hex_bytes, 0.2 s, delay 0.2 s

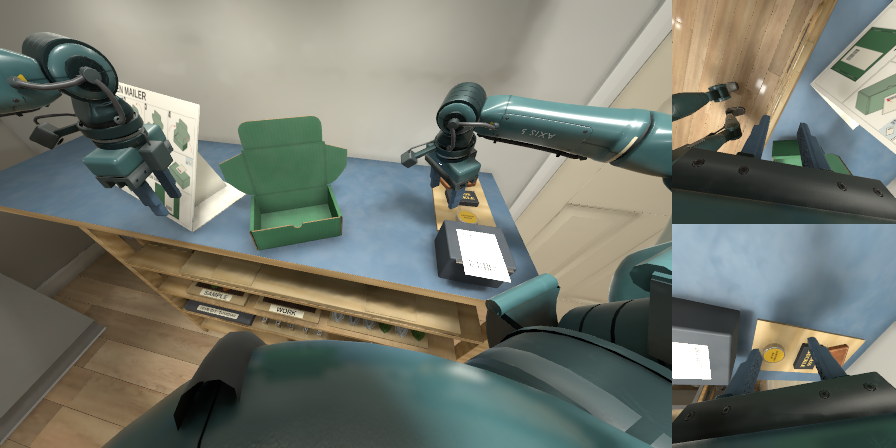R 257 330 425, 26 95 17, -30 -9 95, 64. L -316 270 323, -4 100 4, 1 -4 100, 39. Base. Head -22 46. Camera 430, 0 72 70, 100 0 0

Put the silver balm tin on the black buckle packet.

7057E88EB8AD83198E5E3800800800800800800A5A800800800800800
